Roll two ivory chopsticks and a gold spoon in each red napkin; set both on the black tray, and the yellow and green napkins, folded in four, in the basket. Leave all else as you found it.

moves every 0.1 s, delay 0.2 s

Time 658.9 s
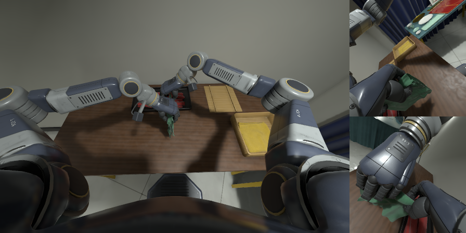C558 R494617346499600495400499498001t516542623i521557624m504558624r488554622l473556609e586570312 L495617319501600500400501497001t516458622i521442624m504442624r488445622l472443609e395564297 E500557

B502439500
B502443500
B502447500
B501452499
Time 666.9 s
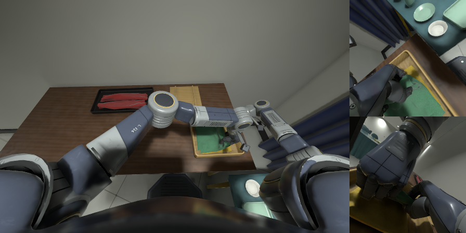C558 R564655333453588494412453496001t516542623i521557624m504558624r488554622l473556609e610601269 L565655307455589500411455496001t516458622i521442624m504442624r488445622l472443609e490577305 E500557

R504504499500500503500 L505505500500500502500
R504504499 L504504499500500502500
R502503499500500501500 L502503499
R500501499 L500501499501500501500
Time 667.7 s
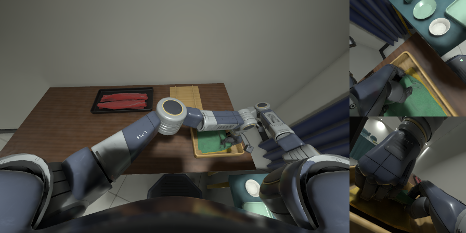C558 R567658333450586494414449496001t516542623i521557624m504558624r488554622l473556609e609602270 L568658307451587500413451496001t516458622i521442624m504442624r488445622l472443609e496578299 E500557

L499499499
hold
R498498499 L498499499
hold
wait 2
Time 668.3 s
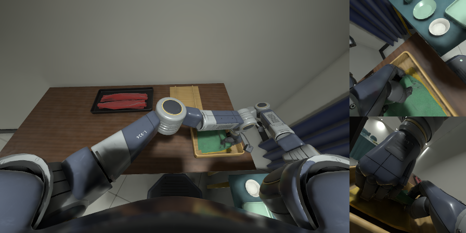C558 R566658333450586494414449496001t516542623i521557624m504558624r488554622l473556609e608602270 L568658307451587500413451496001t516458622i521442624m504442624r488445622l472443609e496578300 E500557

hold
Rt500506498i500496499 L499499499
R500499499t500505498i500497499m500499500r500501500 L500498499t500496499m500501500l500499500
Rt500498500i500501500m500501500r500504500l499504500 Lt500502500i499500500m500499500r500497500l500496500
R500498499t499488502i500507501m500507501r500509500l500507500 L500498499t500512502i500493501m500493501r500491500l500493500
R501498499t499486502i500509501m500508501r500511500l499511500 L500498499500500499500t499514502i500491501m500492501r500491500l500492500
R501497499500500499500t500488502i500508501m500507501r500509500l500508500 L500498499t499513502i500492501m500492501r500491500l500491500
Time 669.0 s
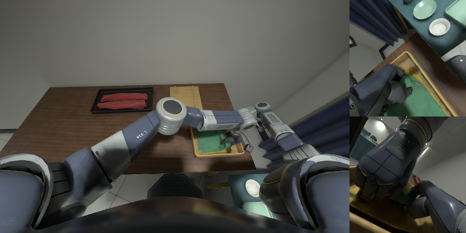C558 R567658334450586494414449496002t516542623i521557624m504558624r488556622l473557609e609602270 L568658307451587500413451496002t516459622i521442624m504442624r488444622l472442609e496578300 E500557

R500497499500500498500t500491500i500507500m500506500r500508500l500509500 L500497499500500498500t500509500i500494500m500494500r500492500l500491500
R500497498500500498500t500494500i500505500m500505500l500506500 L500497499500500498500t500507500i500495500m500494500r500493500l500492500
R500497498500500498500t500495500i500505500m500504500r500505500l500506500 L500497499500500498500i500496500e498496502
R501496499500500497500t500496500m500503500 L501496498500500497500t500503500i500497500m500497500r500497500l500497500
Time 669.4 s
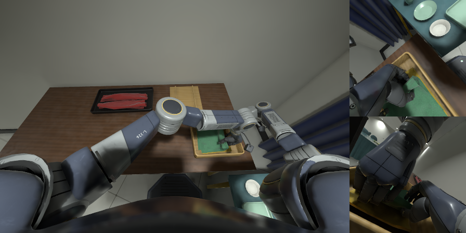C558 R567657334451587494413451496026t515527625i521567626m504568625r488568622l472569609e609602270 L568657307452588499412452496027t515474625i521432625m504432625r488432622l472430609e495578300 E500557

R502496499501500497500 L502495499501500497500
R503495499501500497500i500501500r500501500l500501500 L502495499500500497500
R504495499500500497500m500501500 L503495499500500496500
R504494499500500496500 L504495499500500496500
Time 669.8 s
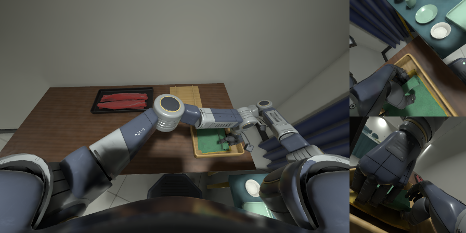C558 R568656333454589495411454496036t515521624i521572626m504572625r488573622l473575609e610601269 L570656307456590500410456496036t515478624i521428625m504427625r488427622l472425609e494577302 E500557

R504494499500500496500 L504494499500500496500
R505493499500500496500e506491500 L504493500500500496500
R505492499500500495500 L505492499500500495500
R505491499500500495500 L505492498500500495500
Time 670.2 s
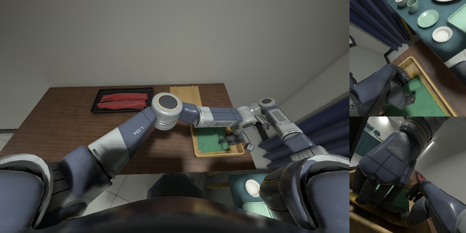C558 R571654333459591495409459496037t515521624i521573626m504573625r488573622l473575609e612599268 L572654307461592500408461496036t515479624i521428625m504427625r488427622l472425609e493576303 E500557

R504492499500500495500 L504491499501500495500
R504492499500500495500 L503492499501500495500
R503494499500500496500 L502494500500500496500
R501496499 L501497499
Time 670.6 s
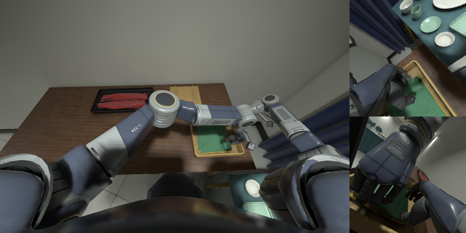C558 R573651334466594494406465496037t515521624i521573626m504573625r488573622l473575609e615595267 L575651307468595500405468496036t515479624i521428625m504427625r488427622l472425609e491575305 E500557

R500498499500500499500 L500498499500500499500
hold
hold
hold
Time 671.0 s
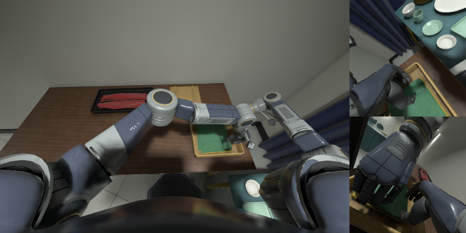C558 R575649334469595494405469496037t515521624i521573626m504573625r488573622l473575609e616593267 L576649307471596500404471496036t515479624i521428625m504427625r488427622l472425609e490575306 E500557

R498494499500500499500t500499500i500501500r500501500l500501500 L498495499500500499500t500501500i500499500m500499500r500499500l500499500
R497489499500500497500t500498500i500502500m500502500r500502500l500502500 L496490498500500497500t500502500i500498500m500498500r500498500l500498500
R496484499501500495500 L495484499500500495500t500502500
R494480498501500494500t500497500i500502500m500503500r500503500l500503500e507486499 L493480499500500494500t500503500i500497500m500497500r500498500l500497500e484490512
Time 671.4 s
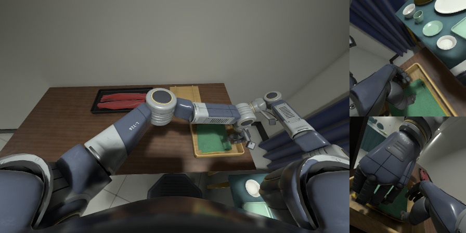C558 R574648334471595494405470496038t515520624i521573626m504573625r488574622l473576609e616593267 L576648307472596500404472496037t515479624i521427625m504427625r488426622l472424609e489575306 E500557

R495478499500500494500r500502500l500502500 L493478499500500494500m500498500
R497479499500500494500t500497500i500503500m500502500r500503500l500503500 L492479499500500494500t500503500i500497500m500497500r500497500l500497500
R499483499500501495500 L490482499500499494500
R502485499500503495500t500497500i500503500m500503500r500503500l500503500 L487484500500497495500t500504500i500497500m500497500r500496500l500497500
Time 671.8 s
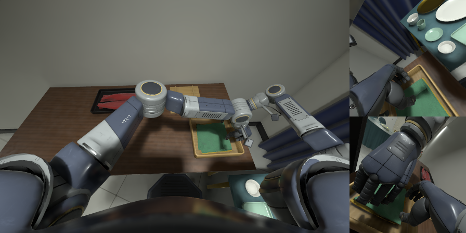C558 R573640334479598495402479496044t515518624i521576626m504576625r488577622l473579609e619588266 L574640307481598500402481496043t515482624i521424625m504424625r488424622l472421609e482571311 E500557

R504486499499505496500 L483485500500495496500
R507486498498506496500t500497500i500503500m500503500r500503500l500503500 L480484500500493496500t501504500i500497500m500497500r500497500l501497500e474489510
R509487498498507496500t500497500i500503500m500503500r500503500 L476484501499491496500i500497500r500498500l501497500e471488510
R511488499499509496500t501497500i500503500m500503500r500503500l500503500e506488493 L473485501499490496500t500503500i500497500m500497500r500497500l500497500
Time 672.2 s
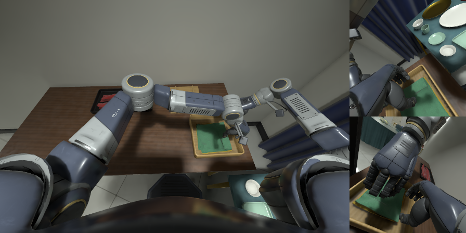C558 R575634334485599495401485500049t515515624i521579626m504579625r488580622l473582609e621584265 L569634307488599500401488492050t514485624i521421625m504421625r487420622l472418610e472569316 E500557

R512489499498510496500t501496500i500503500m500503500r500503500l500503500 L472486502499489496500t500503500i500497500m500497500r500497500l500497500
R513489498498511496500i500503500m500503500r500503500l500503500 L471487502500488496500t500503500i500497500m500497500r500497500l500497500
R512490498498511497500t500496500i500504500m500504500r500504500l500502500 L469489502500487497500t500504500i500496500m500496500r500497500l500497500
R511490499498512497500t500496500i500504500l500503500 L469489502499487497500r500497500
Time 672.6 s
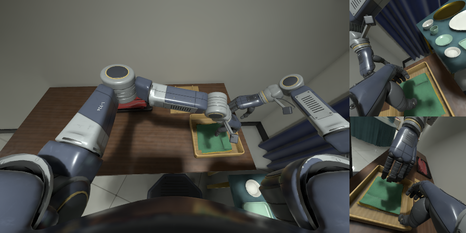C558 R581629333491599493401492515058t515511624i521583626m504583625r488584622l473586609e624578262 L557626309496600497403495475058t515489624i521417625m504417625r487416622l472413609e459564319 E500557

R509491499499511498500t500496500i500504500m500503500r500503500l500501500 L470490502499488497500t500504500i500497500m500497500r500496500l500498499
R507492498499510499500t500496500i500504500m500504500r500504500l500503499 L471492501499488497500t500503500i500497500m500497500l500498499e471498499
R506493497499510499500l500503499 L470494501499489497500t500503500i500497500m500497500r500497500l500497499e473497497
R505493496499511500500t500496500i500504500m500504500r500504500l500504498 L470495502499489498500t500503500i500497500m500497500r500497500l500495498e472500496
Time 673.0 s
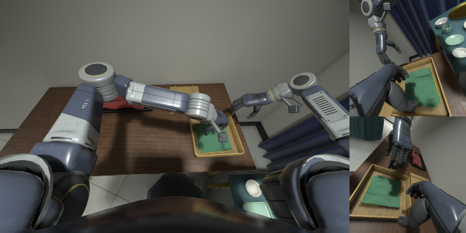C558 R586625333493599492405496532067t515506624i521588626m504587625r488588622l473589609e625576257 L544622310502600496410500457066t515494624i521413625m504413625r487412622l473412609e445562320 E500557

R504493495499512500500l500503499 L468495502499488498500t500504500i500497500m500496500r500496500l500494498e469501495
R504493494499512500500t500496500i500504500m500504500r500504500l500504499e502498487 L466495501499487497500i500497500e467502493
R504493493499512501500t500497500e502496484 L463495501499486497500t500504500i500496500m500496500r500497500l499495498e465503490
R504493492499513501500t500496500i500504500m500504500r500504500l500502499e501495482 L462495502499486497500r500497500e464501488
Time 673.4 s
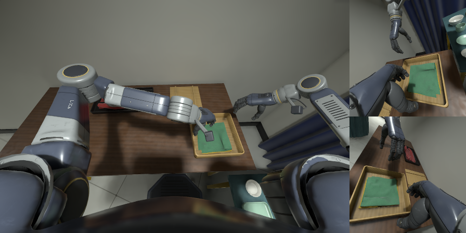C558 R588622332492599491412497548075t515502625i521592626m504592625r488592622l473594607e626574251 L531620311507600495419503441074t515498624i521409625m504408625r487408622l473408608e432562319 E500557

R503494491499514501500m500503500e500499481 L461496502499486497500t500504500i500496500m500496500r500496500l500496498
R504494490499514501500t500496500i500503500m500504500r500504500l499505498e500497480 L461495502498486497500t500504500i500497500m500497500r500496500
R504494490500514502500e499497479 L460496502498485498500t500504500i500496500m500496500r500496500l499495498
R503494490500514502500t500496500i500503500m500504500r500504500l499505498 L460496502499485498500t500503500i500497500m500496500r500496500l499495498
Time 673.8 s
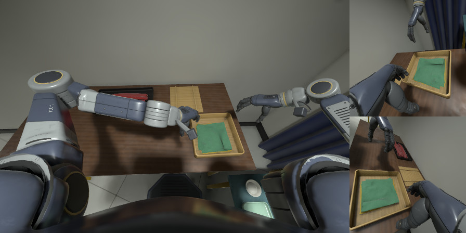C558 R590620329489599492424497565085t515497625i521597626m504596625r487597622l473595607e627573243 L515618312513599496434506425083t515502624i521404625m504404625r487404622l473405607e416563313 E500557

R503495489499514502500 L461496501499486497500t500503500i500497500l499495498
R503495489499513501500t500497500i500503500m500504500r500503500l500503499 L462497501499486497500t500503500i500497500m500496500r500497500l500496498
R503494489500513501500 L463497502499486498500
R502495489500513501500t500498499i500503499m500503499r500503500l500503499 L465497502498487498500t500503500i500497500m501497500r500497500l500497498e471499468
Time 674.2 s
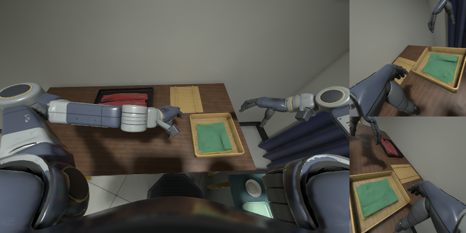C558 R592618325484599494439495579093t515492624i521601626m504600626r487601622l472600605e626572233 L499616314518598497452506412092t515507624i521399625m504400626r487399622l472400605e399565302 E500557

R502496490499512501500m500502500 L467497501499488498500e475496468
R502496490499510502500t500497499i500503499m500502500r500503500l500501499 L469498501499489498500t500502499i500498499m500498499r500497499l500498499e478498467
R502496491500509502500e496493485 L473498501499490498500m500498500e480499469
R500497493500508501500m500501500l500503499e498485488 L477498501499492498500t500502500i500497499m500498500r500498500l499496498e485497472
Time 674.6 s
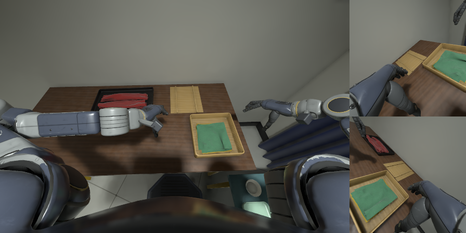C558 R594616321482598496455495589096t515490624i521604625m504604625r487604622l472602604e625571225 L484615315522598500471506405096t515510624i521397625m504396626r487396622l473400604e387566288 E500557

R494497494500503502500m500501500r500501500 L481499500499493499500
R496498495500503501500e501437500 L485499500499495500500
R505499495499506500500t500499500m500501500e497398508 L489499500500496500500m500499500
R509499496499507499500e494433506 L492499500500497499500
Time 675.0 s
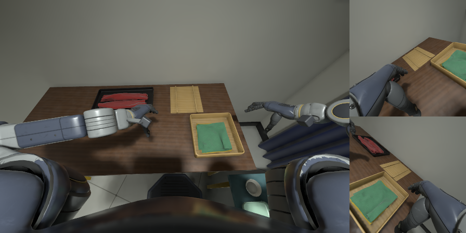C558 R592614318478598498463493593096t515488623i521605624m504605625r487607622l472603603e623567219 L475614316525597501483505402096t515512623i521396625m504394625r487393622l472396602e380565276 E500557

Re497485500 L495499499
R500499498 L498499499
hold
hold
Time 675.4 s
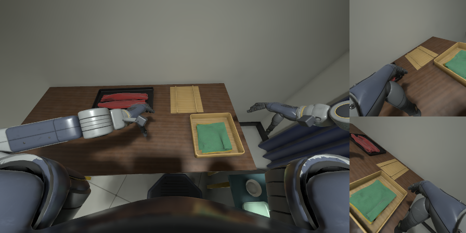C558 R595614317479598498469495595096t515487623i521605624m504606625r487607622l472604602e623541221 L472614316525597501486505401096t515512623i521396625m504394625r487393622l472395602e378564271 E500557

hold
hold
hold
hold
hold
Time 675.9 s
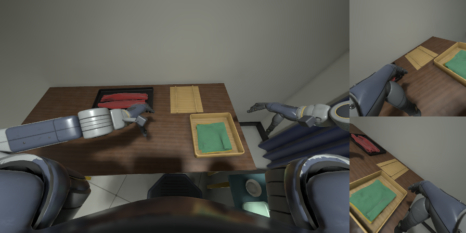C558 R595614317479598498469495595096t515487623i521605624m504606625r487607622l472604602e622541221 L472614316525597501486505401096t515512623i521396625m504394625r487393622l472395602e378564271 E500557

hold
hold
hold
hold
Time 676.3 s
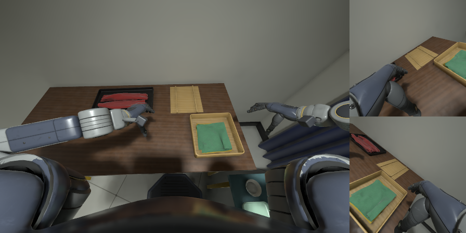C558 R595614317479598498469495595096t515487623i521605624m504606625r487607622l472604602e622541221 L472614316525597501486505401096t515512623i521396625m504394625r487393622l472395602e378564271 E500557

hold
hold
hold
hold
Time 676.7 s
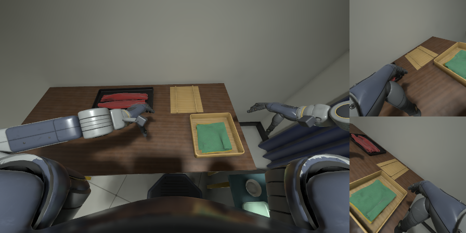C558 R595614317479598498469495595096t515487623i521605624m504606625r487607622l472604602e622542221 L472614316525597501486505401096t515512623i521396625m504394625r487393622l472395602e378564271 E500557

done
